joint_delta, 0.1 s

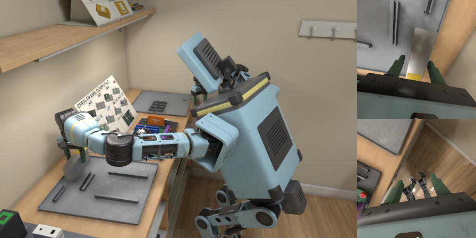R joints 128 53 -78 126 -78 101 -86, 410 -221 113, 0 0 -100, -33 -94 0, 70. L joints 135 60 -102 65 -84 92 -58, 574 534 72, 0 0 -100, 89 46 0, 59. Torso joints 318. Base. Camera -310 963 786, 52 -70 -50, -80 -60 2

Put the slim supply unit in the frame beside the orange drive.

L500500500500500500500460 B500500500
